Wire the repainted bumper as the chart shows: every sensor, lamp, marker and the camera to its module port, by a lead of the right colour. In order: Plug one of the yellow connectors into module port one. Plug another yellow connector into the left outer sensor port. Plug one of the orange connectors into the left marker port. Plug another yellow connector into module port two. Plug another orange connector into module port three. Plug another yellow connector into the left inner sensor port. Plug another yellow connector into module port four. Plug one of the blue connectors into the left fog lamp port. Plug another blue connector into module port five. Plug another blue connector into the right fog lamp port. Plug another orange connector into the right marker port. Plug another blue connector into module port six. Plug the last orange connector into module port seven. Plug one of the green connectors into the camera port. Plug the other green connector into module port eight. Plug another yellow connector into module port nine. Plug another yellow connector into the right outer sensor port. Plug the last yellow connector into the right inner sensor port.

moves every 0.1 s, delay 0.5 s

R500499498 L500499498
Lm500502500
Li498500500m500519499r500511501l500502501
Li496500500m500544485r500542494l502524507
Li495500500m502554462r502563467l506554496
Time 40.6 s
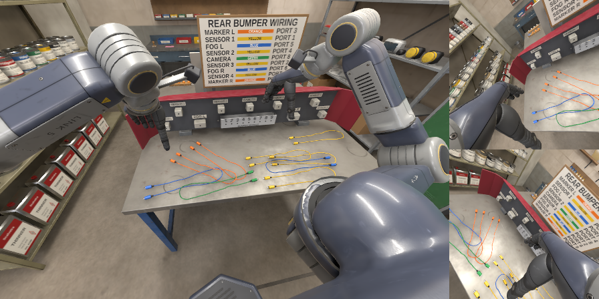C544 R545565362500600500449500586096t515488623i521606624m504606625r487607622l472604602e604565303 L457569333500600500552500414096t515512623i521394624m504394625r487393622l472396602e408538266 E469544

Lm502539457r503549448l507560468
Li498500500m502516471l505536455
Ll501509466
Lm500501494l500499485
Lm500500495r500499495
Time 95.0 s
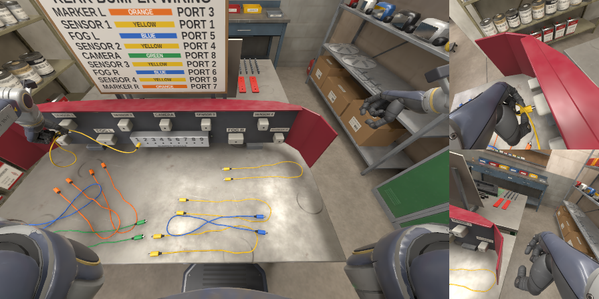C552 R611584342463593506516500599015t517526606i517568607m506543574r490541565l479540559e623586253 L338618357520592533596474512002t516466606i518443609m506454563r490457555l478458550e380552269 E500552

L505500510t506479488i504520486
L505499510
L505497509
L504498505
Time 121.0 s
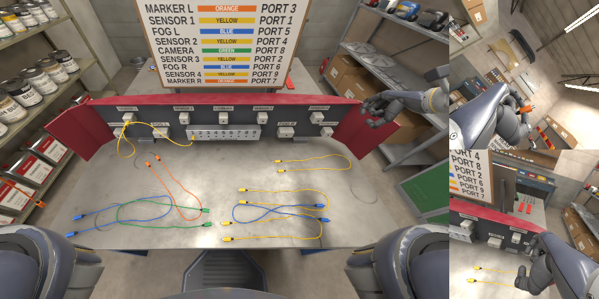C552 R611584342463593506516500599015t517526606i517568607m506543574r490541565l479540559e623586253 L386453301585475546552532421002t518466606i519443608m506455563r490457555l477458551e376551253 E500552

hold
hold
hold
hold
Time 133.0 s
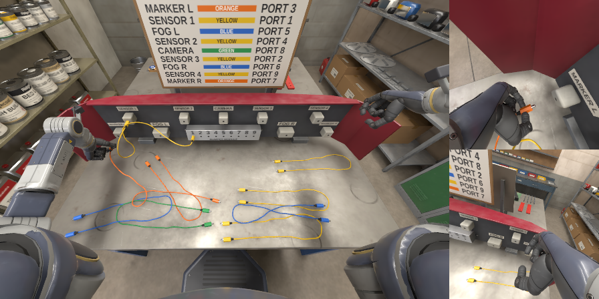C552 R611584342463593506516500599015t517526606i517568607m506543574r490541565l479540559e623586253 L377640356544581537586450506002t519466606i519443608m506455562r490457555l478458550e388597261 E500552

L500499506
L500499506
L501499507
L502498508t501492496i502510494m500500501
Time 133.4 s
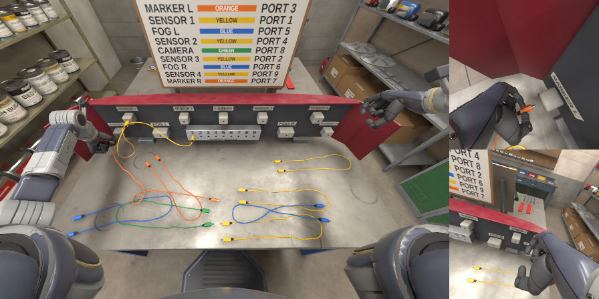C552 R611584342463593506516500599015t517526606i517568607m506543574r490541565l479540559e623586253 L377640364547581534587450500002t519466606i519443608m506455562r490457555l478458550e389593268 E500552

L503498509t502490495i502512493
L504498510t502488494i501514491
L504497511t503486493i500516489
L504497510t505484492i500518488
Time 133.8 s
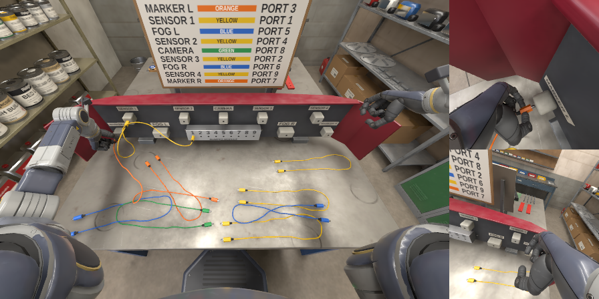C552 R611584342463593506516500599015t517526606i517568607m506543574r490541565l479540559e623586253 L377640367547582534587450501002t518466606i519442608m506455562r490457555l478458550e390592272 E500552

L504497509t507483491i502519487
L504497508
hold
L503498503t505482490i504519488
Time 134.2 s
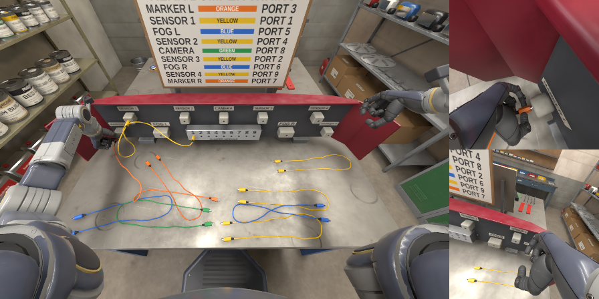C552 R611584342463593506516500599015t517526606i517568607m506543574r490541565l479540559e623586254 L377641370547582534587450501002t516465605i523442608m506455563r490457555l478458550e391591275 E500552

L501499497
L501500495
L501500495
L501500497
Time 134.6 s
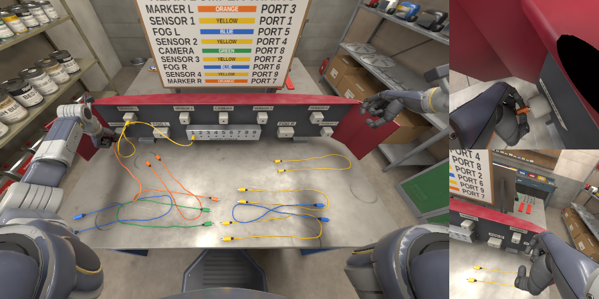C552 R611584343463593506516500599015t517526606i517568607m506543574r490541565l479540559e623586254 L377641371547582534587450501001t514465605i518442607m506455563r490457555l478458550e391590277 E500552

L501499500
hold
hold
hold
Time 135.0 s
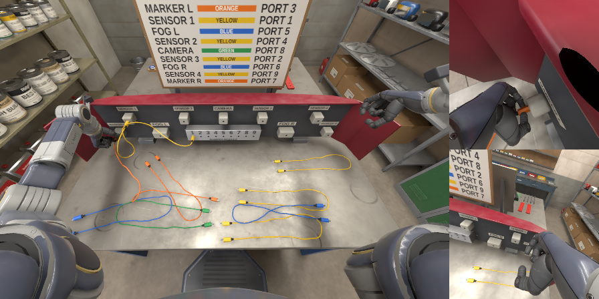C552 R611584342463593506516500599015t517526606i517568607m506543574r490541565l479540559e623586253 L377640370547581535587450501001t516465605i519442608m506455563r490457555l478458550e391590274 E500552

L501500498t502491495i502510494
L501500497t500499500i500501500
Lt500502500i500499500
L500500497t499503501i499498500
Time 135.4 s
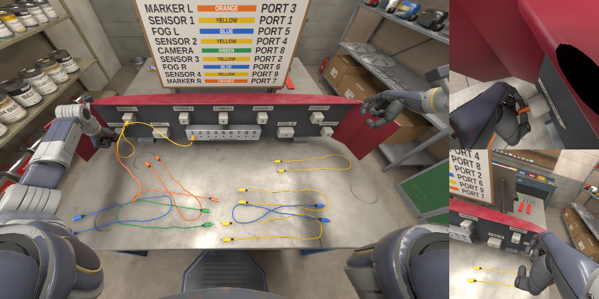C552 R611584342463593506516500599015t517526606i517568607m506543574r490541565l479540559e623586253 L377640370547581534587450500001t516465605i519442608m506455563r490457555l478458550e391590275 E500552

Lt500504500i500497499
Lt500508500i499492499m500501503r500501502l500501501
Li499492499m500501507r500502506l501502505
Lt501503500i499495500m500502507r500501504l500502504
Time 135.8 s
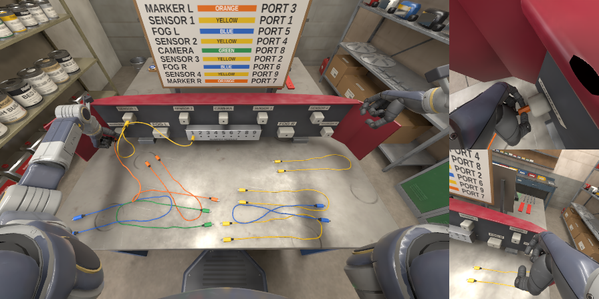C552 R611584342463593506516500599015t517526606i517568607m506543574r490541565l479540559e623586253 L377640370547581535587450500003t516466606i519441609m506455563r490457555l478458550e391590274 E500552

R499500499 Lm500500506r500503504l501502505
R497504500 L499496499m500500504r500502504l500501504
R493510501500499500500 L497493497m500500503l501500504
R486520502500497500500 L494487492r500500502
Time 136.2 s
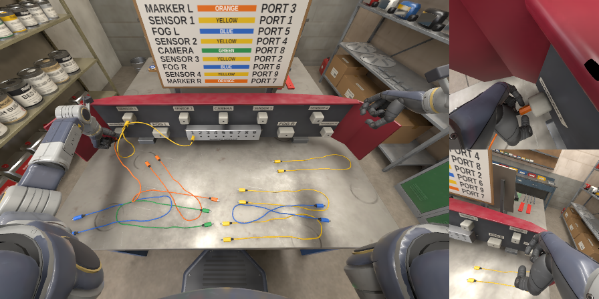C552 R611584342463593506516500599015t517526606i517568607m506543574r490541565l479540559e623586253 L377640370547581534587450500013t516473606i518435608m506456565r490457557l478459551e391591274 E500552

R479529504500496500500 L493482486r500500502e495500491
R474537506500495500500 L494477478500502501500m500500501l500500501
R471541507500494500500 L498474472501505502500
R470543507501494500500e485524499 L503469471502511505500r500499501
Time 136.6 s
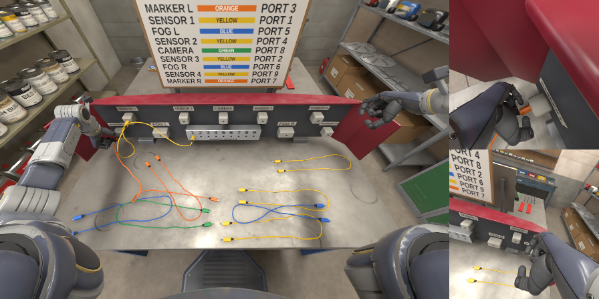C552 R610585342463593506515500599015t517526606i517568607m506543574r490541565l479540559e623587253 L376639370547581534587450500015t517474606i517432608m506456573r490461563l478461558e390590274 E500552

R470544507501495500500 L509464473502517508500
R471544507500495500500 L514460477503522511500
R471544507500494500500 L516458481504526512500
R471543507500494500500 L517458483505528512500
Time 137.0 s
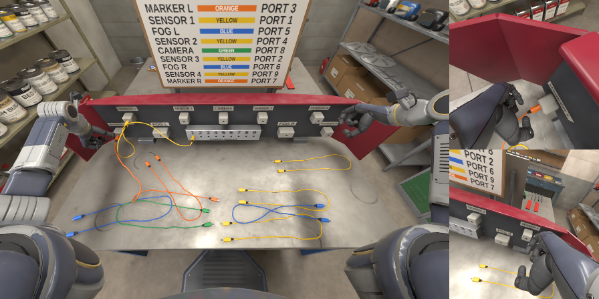C552 R601599345462593503509500600015t517526606i517568607m506543574r490541565l479540559e619595253 L374631362546582534587451498015t517474606i517432608m506457574r490460565l479461559e388590269 E500552

R472542507500495499500e484516501 L516458482507527511500
R476540506501496499500e486513500 L516458481509527510500e495495481
R482537503501497500500 L516458481509527510500e496496481
R489530501500498500500 L515461482509525509500e497496484
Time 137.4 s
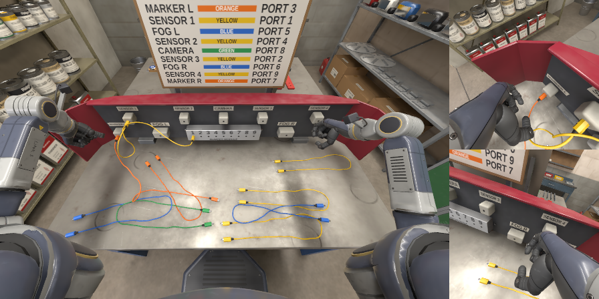C552 R587619348462593500500500600015t517526606i517568607m506543574r490541565l479540559e612606253 L378615352543587525589464472015t517474606i517432608m506457574r490460566l479461560e383588257 E500552

R495524501500499500500 L514465484509522507500
R499516500 L510474488507517505500
R500510499 L507484492504511503500
R501504499 L503492496502505501500
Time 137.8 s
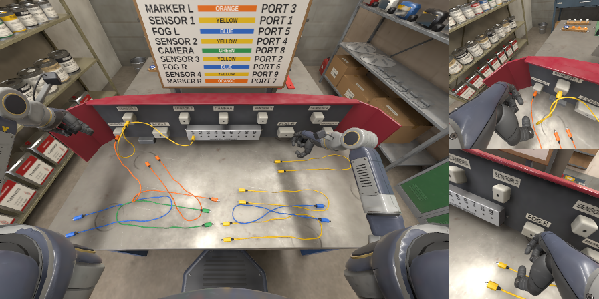C552 R576637351463593497493500600015t517526606i517568607m506543574r490541565l479540559e605613253 L385598344536591519574484435015t517474606i517432608m506457574r490460566l479461560e380584248 E500552

hold
hold
hold
hold
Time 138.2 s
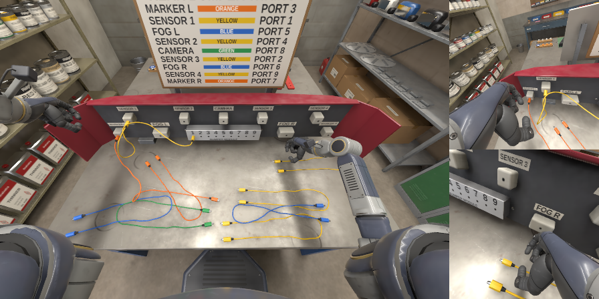C552 R574647352463593496491500600015t517526606i517568607m506543574r490541565l479540559e600617252 L390585338532593519553499415015t517474606i517432608m506457574r490460566l479461560e378583242 E500552

hold
R496505499
R490510499
R485516498
R484520497
R488521498
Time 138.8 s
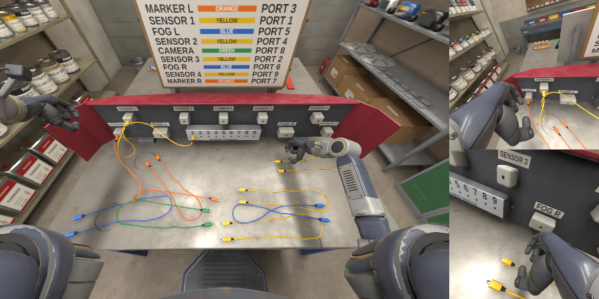C552 R574647352463593497491500600015t517526606i517568607m506543574r490541565l479540559e600618252 L390583338532593519551501414015t517474606i517432608m506457574r490460566l479461560e378583242 E500552

R493518499501499500500
R497513499
R499509499
R500505499
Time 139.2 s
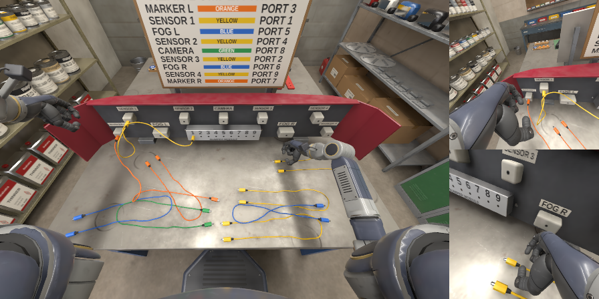C552 R570652352463593497491500600015t517526606i517568607m506543574r490541565l479540559e597620251 L390583338532593519551500414015t517474606i517432608m506457574r490460566l479461560e378583242 E500552

Rt500499501 L501499499
hold
Ri500500501
Rt499503502i500497501
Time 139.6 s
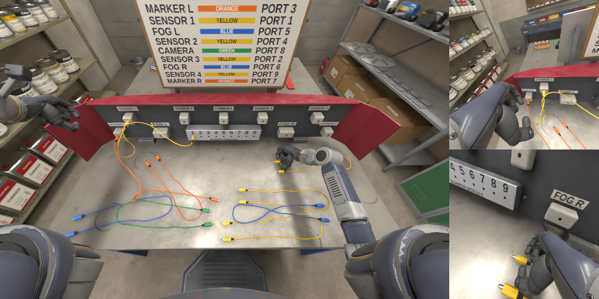C552 R566660351463593497490499600015t517526606i517568607m506543574r490541565l479540559e593622250 L390584338532593519551500414015t517474606i517432608m506457574r490460566l479461560e378583242 E500552

Rt500504501i501496501
Ri501495500
Rt500503500i501495500
Ri500495500
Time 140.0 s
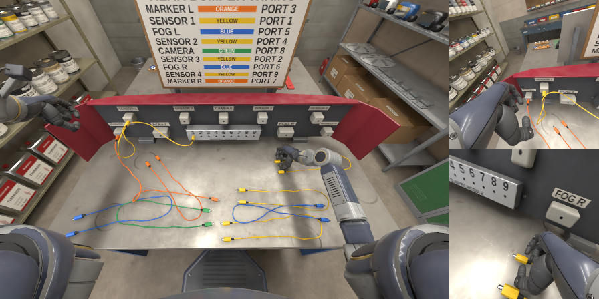C552 R566660352463593497490499600014t518527605i517568607m506543574r490541565l479540559e593623250 L390583338532593520551501414015t517474606i517432608m506457574r490460566l479461560e378583242 E500552

Rt499502501i500495501
Rt499503501i500496501
Rt499504500i500495500
R500503498t500503499i501497498
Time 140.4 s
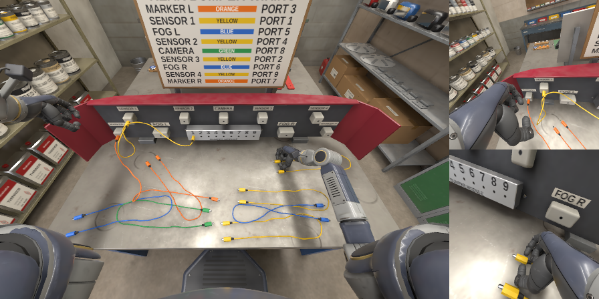C552 R566660352463593497490499600010t518529606i518564608m506543574r490541565l479540559e593623251 L390583338532593519551501414015t517474606i517432608m506457574r490460566l479461560e378583242 E500552

Rt500510495i502490494m500500497r500500498l500500498
Rt502517491i504484489r500500497
Rt502518490i504483488m500500497l501500497
Rt502519490i504481489m500500497r500500497
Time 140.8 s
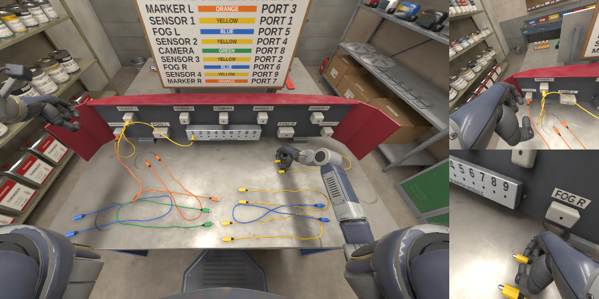C552 R566660352463593497490499600005t518531606i518559608m506543574r490541565l479540559e593623250 L390583338532593519551500414015t517474606i517432608m506457574r490460566l479461560e378582242 E500552

R501499499m500500497r500500497l501501498
R501494499i504482490m500500497l500500498
R500484499i504482488m500500497r500500497l500500498e508495503
R500473499t501515492i503485490m500500497l500500498e512492504
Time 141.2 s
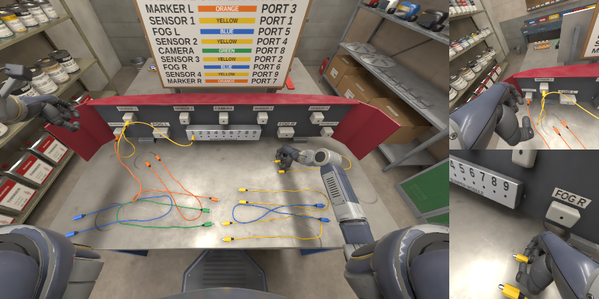C552 R566660351463593497490499600002t518534605i519557607m506543572r490541564l479540558e593623250 L390583338532593519551500414015t517474606i517432608m506457574r490460566l479461560e378582242 E500552

R501465499t500510495i502489494m500500497r500501497l500501498
R501462499t500507496i501491495m500500497l500501498
R500469499i502491495m500501498r499501498
R500479499r499501499l500501499
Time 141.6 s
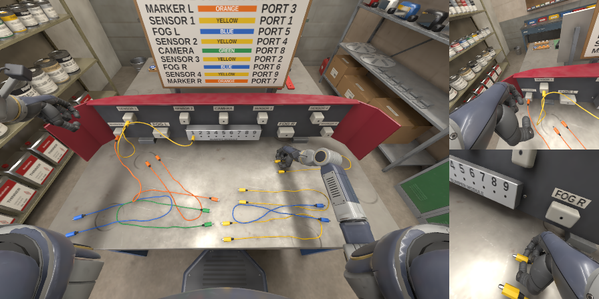C552 R566660351463593497490499600001t518534606i518557608m506543568r490541560l479540555e593623250 L390583338532593519551500414015t517474606i517432608m506457574r490460566l479461560e378582242 E500552

R501489499
R500496499
hold
hold
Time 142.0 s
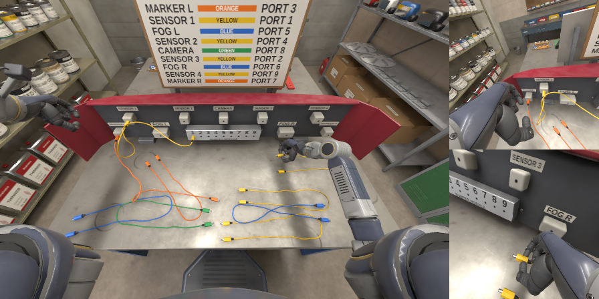C552 R566646351463593497490499600002t518534606i518558608m507544564r491541557l479541552e598619252 L390583338532593519551501414015t517474606i517432608m506457574r490460566l479461560e378582242 E500552

R494498499498503501500
R486496499496508501500
R474493498494514501500
R462490497491519501500e493501517
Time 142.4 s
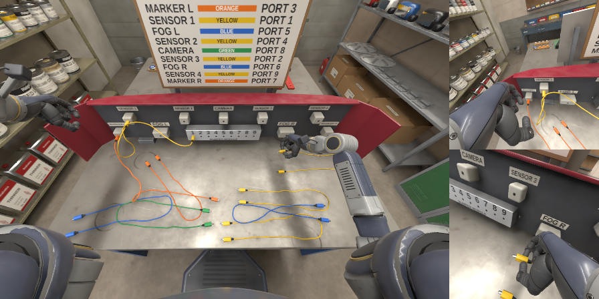C552 R566640351463593497490499600002t518534606i519558608m506544563r490542556l478542551e600617254 L390583338532593519551500414015t517474606i517432608m506457574r490460566l479461560e378582242 E500552

R453488496489524502500t501508496i501489494r500501499e491498527
R449487496488526502500t502510495i502487492e486496536
R448486496488527503500t502513493i503485491e481493543
R448487496489528505500t502515492i504484490e477491545
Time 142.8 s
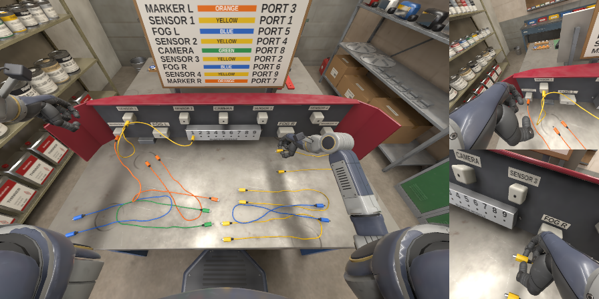C552 R562639351462592496499504600002t518534606i519558608m506544563r490542556l478542551e599618255 L390583338532593519551500414015t517474606i517432608m506457574r490460566l479461560e378582242 E500552

R449489496489528506500t502517491i502482488e471491543
R449492496490527507500t502519489i504481487e465491539
R449496495491526508500e462494531
R449501495492526510500e460497523
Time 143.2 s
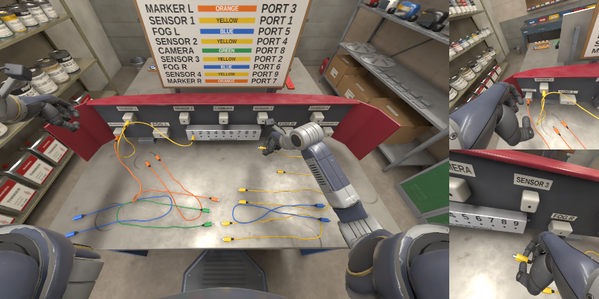C552 R541634350458590495533520592002t518534606i519558608m506544563r490543556l478542551e594617266 L390583338532593519551501414015t517474606i517432608m506457574r490460566l479461560e378582242 E500552

R450505495493527510500e460499516
R451507494493527510500e460499512
R452508494494527511500e461499508
R453508495495527511500e462499505
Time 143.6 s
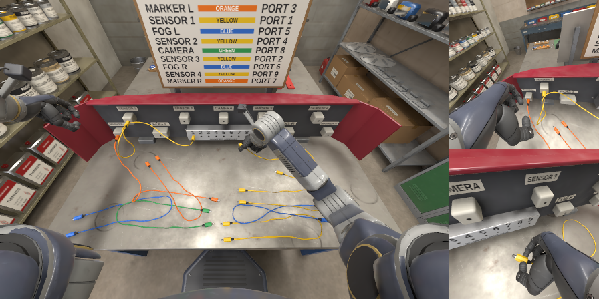C552 R518630348449586501564537567002t518534606i518557608m506544563r490543556l478542551e582614284 L390583338532593519551500414015t517474606i517432608m506457574r490460566l479461560e378582242 E500552

R455508496496526511500e463497503
R458508498496524510500e466496502
R469509504497519507500e473494503
R480510510498512505500
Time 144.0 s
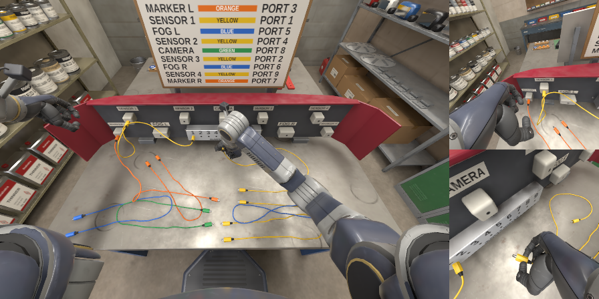C552 R495632347440578514578554533002t518534606i518557608m506544563r490543556l478542551e565613292 L390583338532593519551500414015t517474606i517432608m506457574r490460566l479461560e379582242 E500552

R491510515499506503500
R498509517
R502507514
R502504508t503517491i504483489m500501499
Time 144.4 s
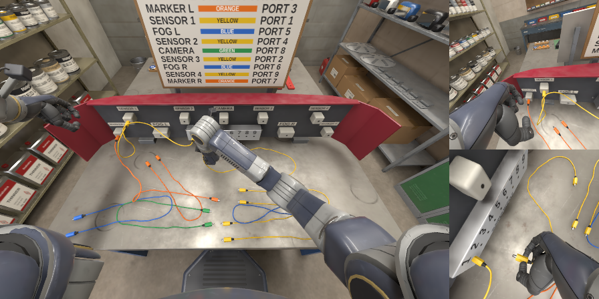C552 R476636347438571533575566500002t518534606i518557608m506544563r490543556l478542551e549612293 L391583338532593519551500414015t517474606i517432608m506457574r490460566l479461560e379582242 E500552

R501501503t502515492i503485490
Rt501510495i502488493m500501499r500501499l500500499
Rt501507496i502491495
Rt501508496
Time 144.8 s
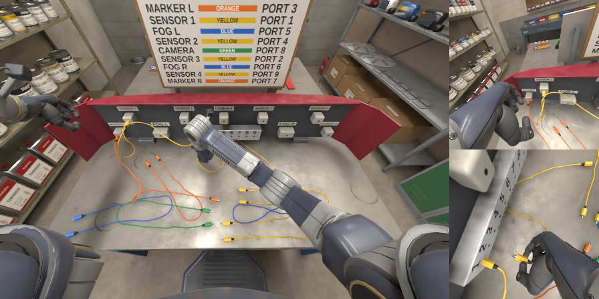C552 R472640354438570537573568493002t518534606i518557608m506544563r490543556l478542551e543609295 L391583338532593519551500414015t517474606i517432608m506457574r490460566l479461560e379582242 E500552

Ri496491494
hold
hold
R502499499
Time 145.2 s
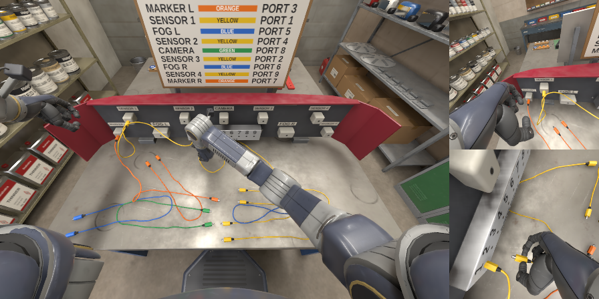C552 R472641355438570537573568493003t518534606i522557608m506546562r490543555l478542551e543609295 L391583338532593519551500414015t517474606i517432608m506457574r490460566l479461560e379582241 E500552

hold
hold
hold
R501499506500501500500
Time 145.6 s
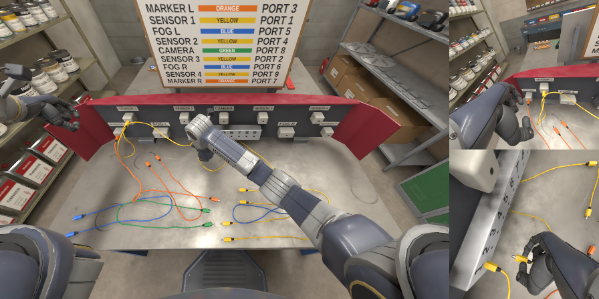C552 R472641355438570537573568493003t518534606i520557608m506546562r490544555l478542550e543609295 L391583338532593519551500414015t517474606i517432608m506457574r490460566l479461560e379582242 E500552

R501500514499502500500t502508496i500491495m500499501r500500501l500500501
R501500518499502500500
R501500518
R502499516
R502498512
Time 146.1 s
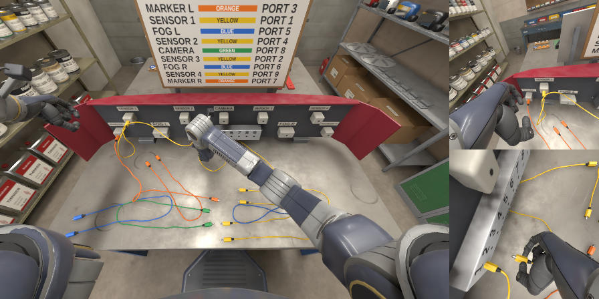C552 R472641355438570537573568493003t518534606i520557608m506546562r490544555l478542550e543609295 L391583338532593519551500414015t517474606i517432608m506457574r490460566l479461560e379582242 E500552

R501499508
R500499507
R501499506
R501498506
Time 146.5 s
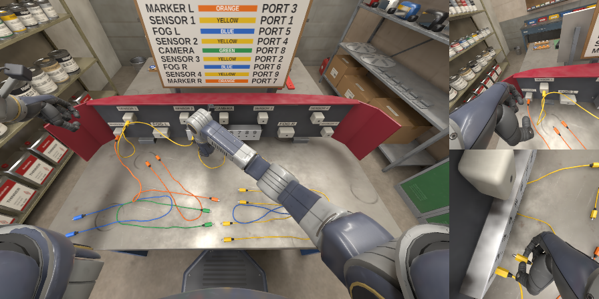C552 R473641363439570537573568491003t519533606i518557608m506545563r490543556l478542551e540605298 L391583338532593519551500414015t517474606i517432608m506457574r490460566l479461560e379582241 E500552

R501497509500501500500t502511494i502489494l501500500
R501498510t503513493i503487493
R501498510t503514492i503486491
R501498511t504516491i504484490
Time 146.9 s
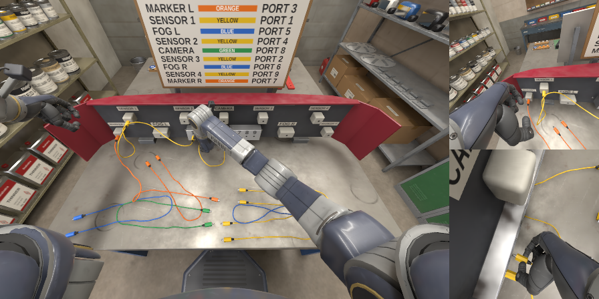C552 R473641368439570537573568491003t519533606i518557608m506545563r490543556l478542551e539602299 L391583338532593519551500414015t517474606i517432608m506457574r490460566l479461560e379582241 E500552

R501499510t504517490i504482488
R501499508t504518490i504481488
R501498507t505518490
R501497507t503518490
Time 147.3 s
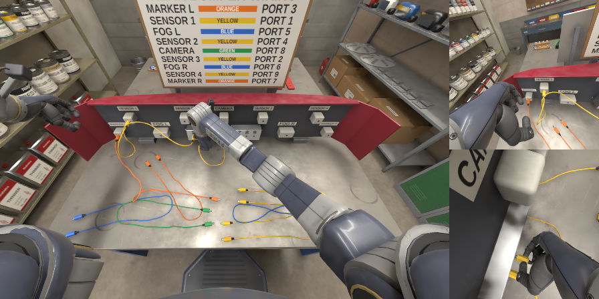C552 R472641370440571537573567490002t518534606i518558608m506545563r490544556l478542551e537600301 L391583338532593520551501414015t517474606i517432608m506457574r490460566l479461560e379582242 E500552

R502498503
R503499499
R503499497
R503499496
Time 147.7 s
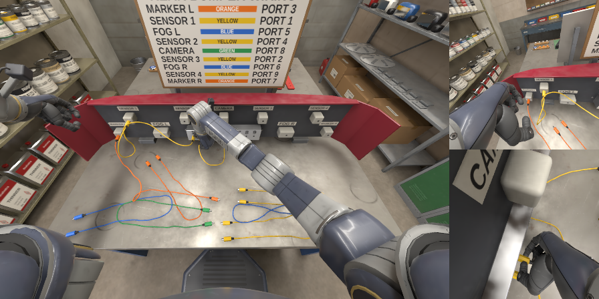C552 R472641372440571537573567490002t517535605i518558607m506545563r490544556l478542551e536599302 L391583338532593520551501414015t517474606i517432608m506457574r490460566l479461560e379582243 E500552

R502499499
R502499501t503515491i503485490m500501499
R502499501
Rt503517490i503483489
